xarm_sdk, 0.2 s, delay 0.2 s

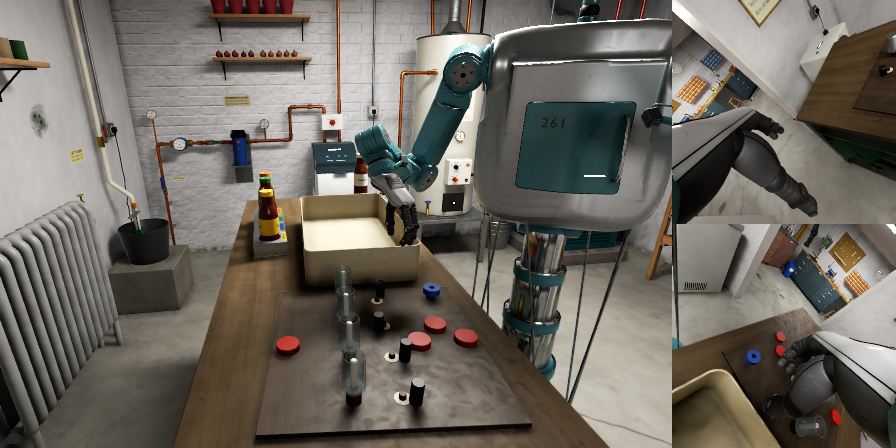R 279 -333 139, 0 -1 -100, 72 69 0, 49, tips 15 14 124, 24 79 125, 7 78 125. L 436 129 260, 0 0 -100, -100 0 0, 96, tips 15 12 123, 21 -106 124, 4 -106 125. Base. Camera 1066 -166 453, -87 -35 -34, -37 93 -1
right.set_servo_cartesian([279.0, -333.1, 139.4, -179.8, 0.3, 134.0])
right.set_gripper_position(435)
right.move_thumb(15.3, 14.4, 124.4)
right.move_index(24.0, 78.6, 125.3)
right.move_middle(6.7, 78.5, 124.9)
left.set_servo_cartesian([436.4, 129.4, 260.1, 180.0, 0.1, -90.0])
left.set_gripper_position(850)
left.move_thumb(15.2, 12.0, 123.1)
left.move_index(21.2, -105.7, 124.2)
left.move_middle(4.1, -106.2, 125.3)
base.move(0.0, 0.0, 0.0)

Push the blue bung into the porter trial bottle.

right.set_servo_cartesian([302.1, -256.7, 101.9, -179.9, 0.0, 149.1])
right.set_gripper_position(437)
right.move_thumb(15.5, 14.5, 124.4)
right.move_index(24.0, 79.2, 125.2)
right.move_middle(6.8, 78.4, 124.9)
left.set_servo_cartesian([436.4, 129.3, 260.0, 180.0, 0.0, -90.0])
base.move(0.0, 0.1, 0.0)
